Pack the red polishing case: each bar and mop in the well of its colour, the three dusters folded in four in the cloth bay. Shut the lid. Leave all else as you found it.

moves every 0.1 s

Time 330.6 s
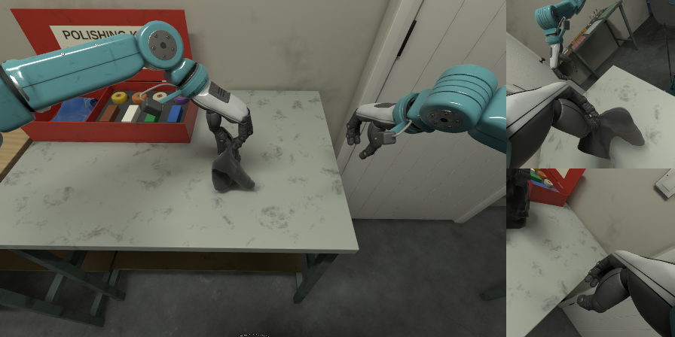C552 R559601343500600500475500597028t515525624i521568625m504568625e621556272 L489596341500600500400500502000t516458623i521444625m504445624e412547298 E500552

L494494498500488500500
L493495498500486500500
R500500500 L492495498500486500500
L492496498500487500500
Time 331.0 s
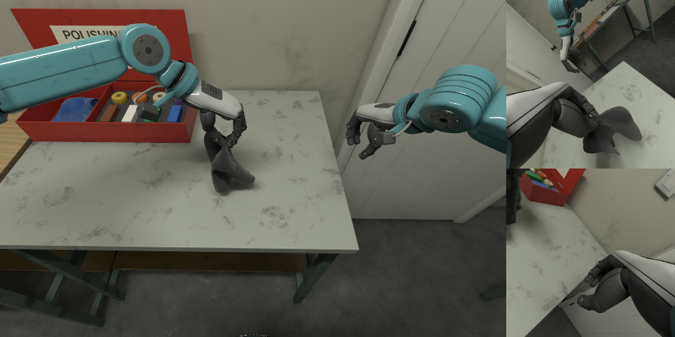C552 R559601343500600500475500597028t515525624i521568625m504568625e621556272 L486594340500600500401500483000t516458623i521444625m504445624e406544295 E500552

L491497498500487500500
L491497498500486500500
L491496498500486500500
L491496497500486500500
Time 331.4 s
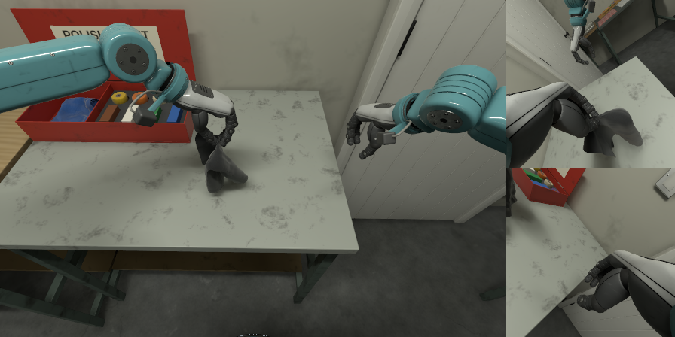C552 R559601343500600500475500597028t515525624i521568625m504568625e621556272 L482593339500600500407500464000t516458623i521444625m504445624e401542292 E500552

L491497497500487500500
L491497498500487500500e489490493
L491497498500486500500
L491497498499486500500
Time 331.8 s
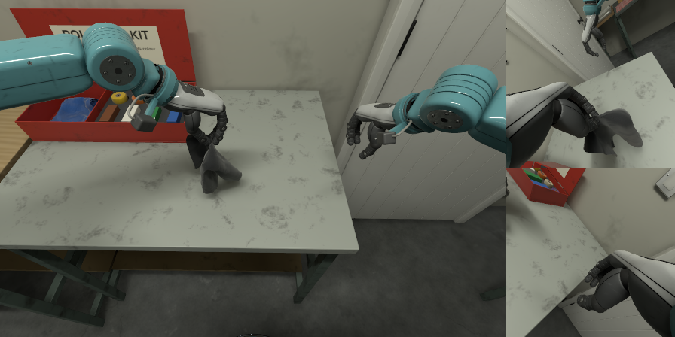C552 R559601343500600500475500597028t515525624i521568625m504568625e621556272 L478592338500600500416500447000t516458623i521444625m504445624e396538289 E500552

L491497498499486500500m501504499
L490497498500487500500
L490497498500487500500
L490498498500486501500
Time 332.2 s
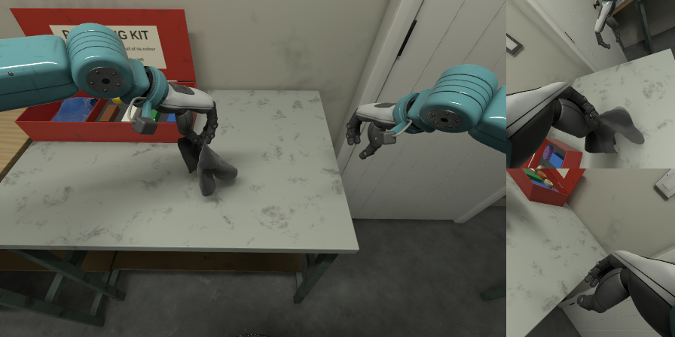C552 R559601343500600500475500597028t515525624i521568625m504568625e621556272 L474590338500600500427500431000t516459623i521444625m505445624e393537287 E500552

L489498498500486501500
L488498498500486500500
L487498498500486500500
L486498498500486500500
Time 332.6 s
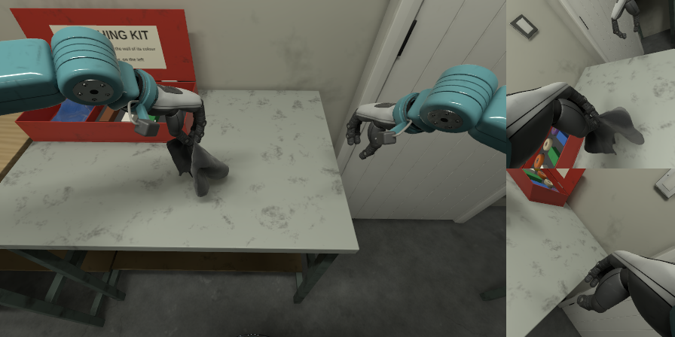C552 R559601343500600500475500597028t515525624i521568625m504568625e621556272 L469590337500600500443500418000t516459623i521444625m505445624e390537284 E500552

L487499498500487500500
L487499498500487500500
L487500498500486500500
L487499498500486501500
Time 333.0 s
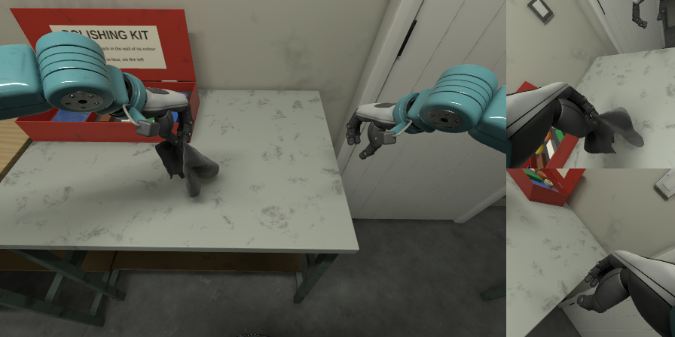C552 R559601343500600500475500597028t515525624i521568625m504568625e621556272 L463589336500600500460500408000t515459623i521444625m505445624e388537282 E500552

L487499499500487501500e496496496
L487499499500487500500m500505498e498496497
L487500498500486500500
L487500498500486500500
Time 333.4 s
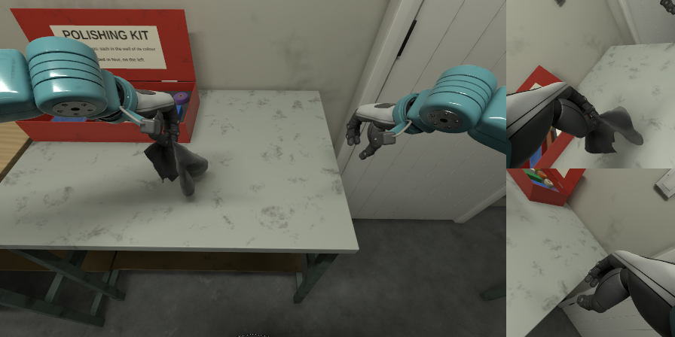C552 R559601343500600500475500597028t515525624i521568625m504568625e621556272 L458589335500600500479500402000t515459623i521445625m504445624e386536280 E500552

L487499498500486500500
L487500498500487500500
L487500498499487501500
L487499499499486501500
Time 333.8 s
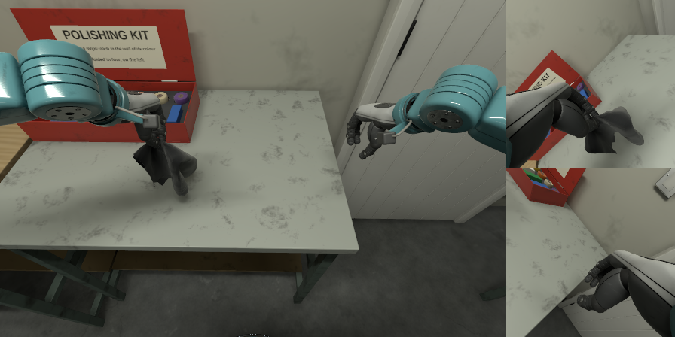C552 R559601343500600500475500597028t515525624i521568625m504568625e621556272 L453589334500600499498499400000t515459623i521445625m504445625e385536279 E500552

L487499499500486500500
L487499498501487500500
L488500498500488500500
L491500499500491500500
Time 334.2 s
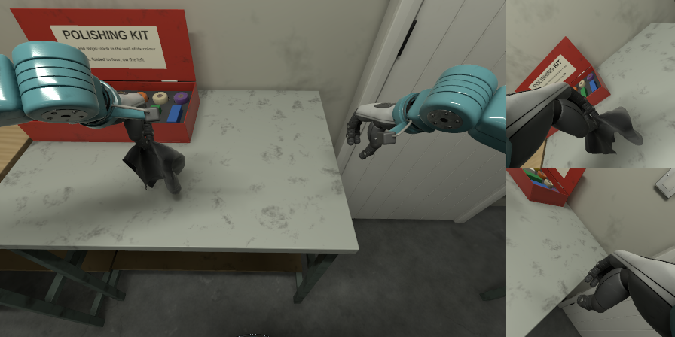C552 R559601343500600500475500597028t515525624i521568625m504568625e621556272 L448589334500600500516500401000t515459623i521445625m504445625e384536279 E500552

L495500500500494500500
L497500500500497501500
hold
L500500500
hold
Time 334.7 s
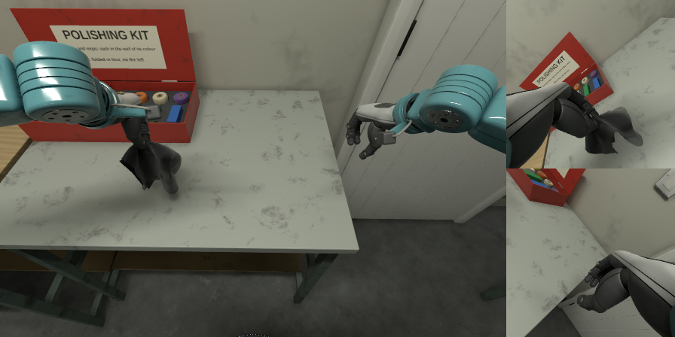C552 R559601343500600500475500597028t515525624i521568625m504568625e621556272 L446589334499600500520500402000t515459623i521445625m504445625e385536279 E500552

hold
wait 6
B500501499
B501506498
B502515496
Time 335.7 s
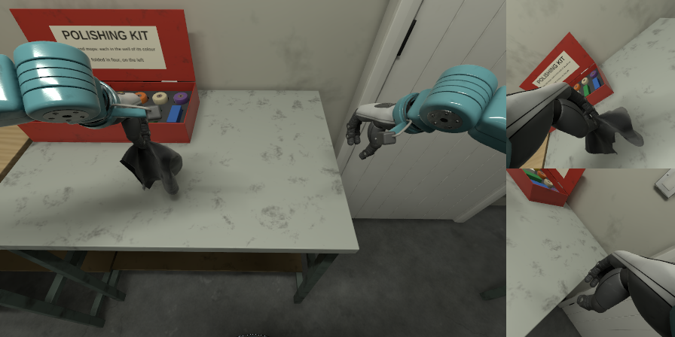C552 R559601343500600500475500597028t515525624i521568625m504568625e621556272 L446588334499600500520500402000t515459623i521445625m504445625e384536279 E500552

L498500500500500499500 B503525493
B504534490
L499500500 B505542488
B505549486
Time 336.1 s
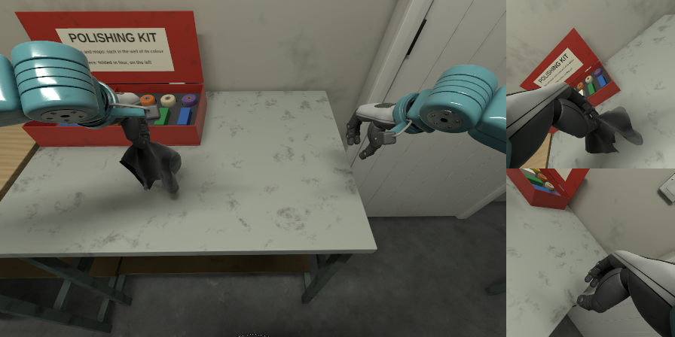C552 R559601343500600500475500597028t515525624i521568625m504568625e621556272 L446588334500600500520500402000t515459623i521445625m504445625e384536279 E500552

B506556484
B507561482
B508564481
B508566480
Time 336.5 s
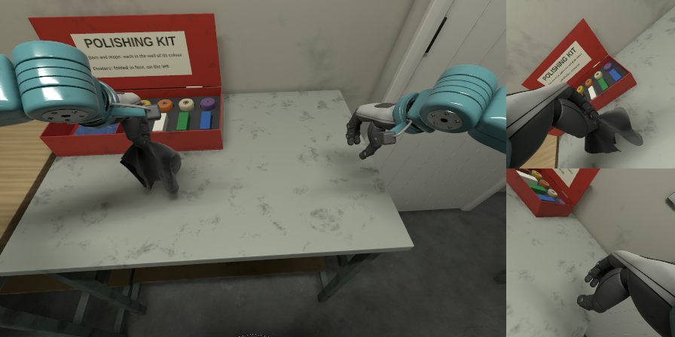C552 R559601343500600500475500597028t515525624i521568625m504568625e621556272 L447588334500600500520500402000t515459623i521445625m504445625e385536279 E500552

B508568480
B508568480
B508566481
B508563482
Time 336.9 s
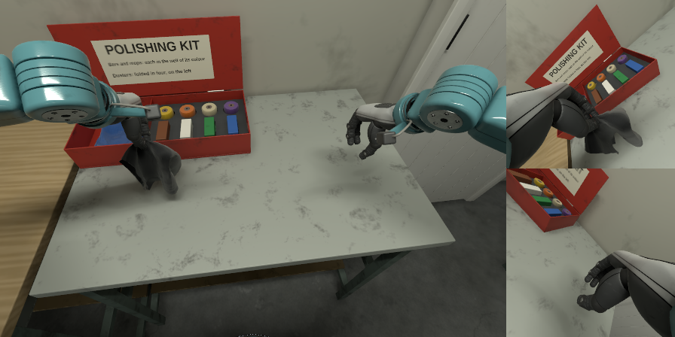C552 R559601343500600500475500597028t515525624i521568625m504568625e622556272 L447589334500600500520500402000t515459623i521445625m504445625e385536279 E500552

B507559483
B507553484
B506547486
B504540488
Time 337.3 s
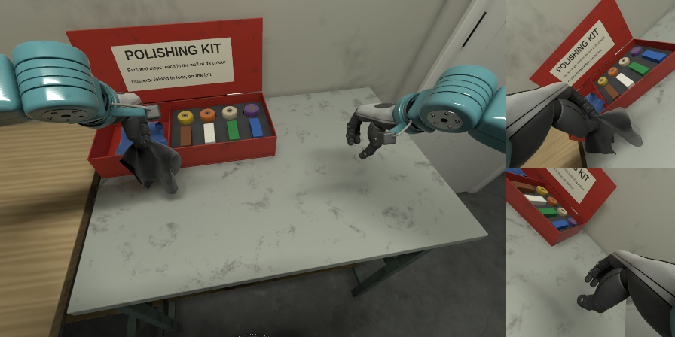C552 R559601343500600500475500597028t515525624i521568625m504568625e622556272 L447589334500600500520500402000t515459623i521445625m504445625e385536279 E500552

B503531491
B503522494
B502513496
hold
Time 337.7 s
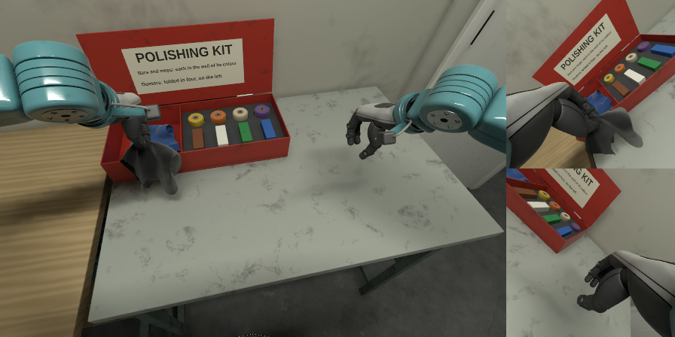C552 R559601343500600500475500597028t515525624i521568625m504568625e622556271 L447589334500600500520500402000t515459623i521445625m504445625e385536278 E500552

hold
B500500500
hold
hold
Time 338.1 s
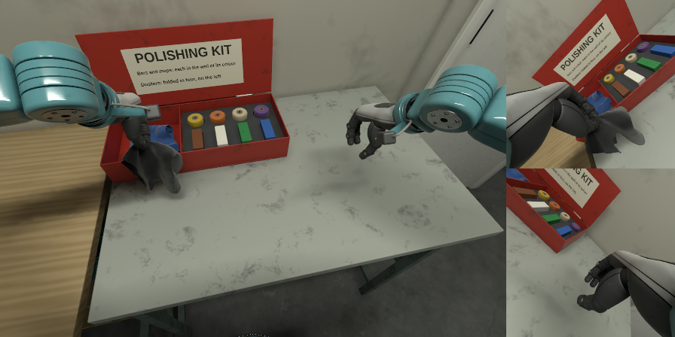C552 R559601343500600500475500597028t515525624i521568625m504568625e621556272 L447588334500600500520500402000t515459623i521445625m504445625e384536279 E500552

E507499
E529496
E556492
E574489
